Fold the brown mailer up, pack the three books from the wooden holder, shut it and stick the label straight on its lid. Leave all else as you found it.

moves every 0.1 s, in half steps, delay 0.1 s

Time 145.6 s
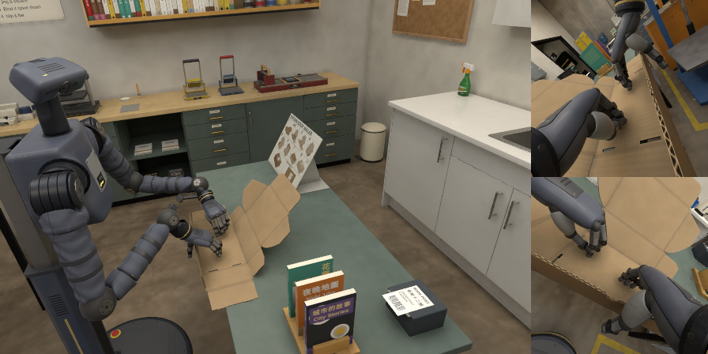C528 R430713505492599510596505528087t517495624i521598625m504597625r487598622l472598605e372687426 L439714536519594470453535581000t511451620i520452624m503448625r488453620l473447609e345678587

R501528497t499509502i499496501m500497501r500493500l500494503
L496512500
Rt499508501 L490478511500498507500t504487493i498510495m500508497r500499500
Ri500499500 L486440523495494508500t503495497i499506498m500506498r500498501l500499500
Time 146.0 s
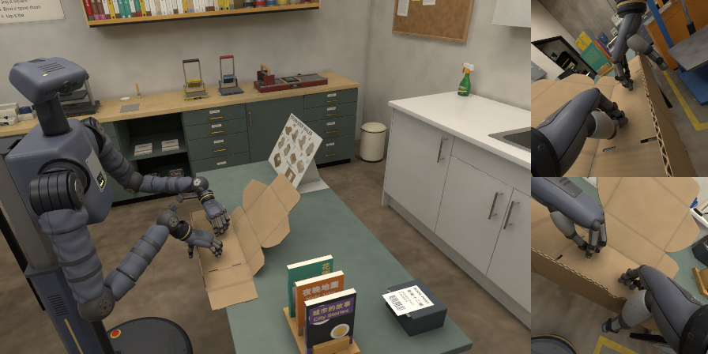C528 R430713505493599512596504527081t516499626i521594626m504596624r487592622l472594608e371687426 L439714536519594471453535581000t513450620i522452625m504447625r488453620l473447609e345678587

L487428540489484509500t502503500i500501500m500503499r500497501
L483446550484478512500t501506502i501499501m500502500r500497501e465490523
L483462552481474516500t501505501m500501500l499499501
L484468551480472517500
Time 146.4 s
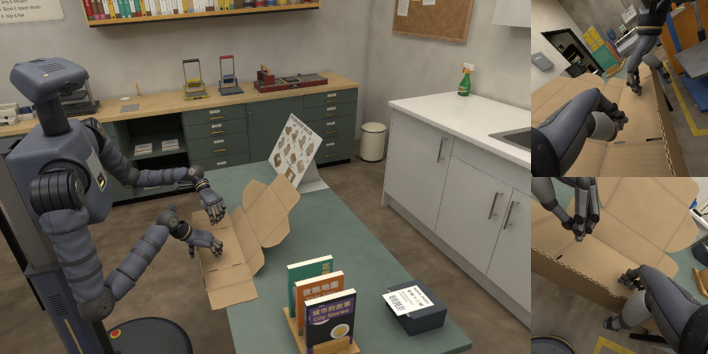C528 R430713505494599511596503527077t516502625i521593626m504596624r487591622l472593608e371687426 L435702543516593466443537573000t513454621i522451625m503449626r488450621l473446609e339675593

L484470551480472514500i500499500
L482470551480472514500l500501500
L480476549480472514500t501503501
L478484546480472514500i501497501
